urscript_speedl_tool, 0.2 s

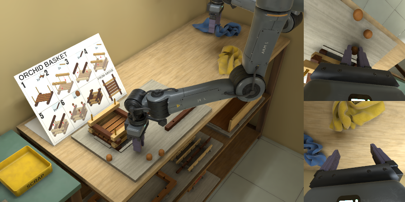R 318 784 1572, 0 100 0, -41 0 -91, 94. L -48 916 867, 0 100 0, -33 0 -95, 20. Base. Camera 958, 0 63 78, 100 0 0

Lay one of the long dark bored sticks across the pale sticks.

speedl(in_tool([0.000, 0.000, 0.000, 0.00, 0.00, 0.00]), a=5) # right
rq_move(0) # right
speedl(in_tool([0.016, -0.007, 0.043, 0.00, 0.00, 0.00]), a=5) # left
rq_move(255) # left
set_base([0.000, 0.000, 0.00])
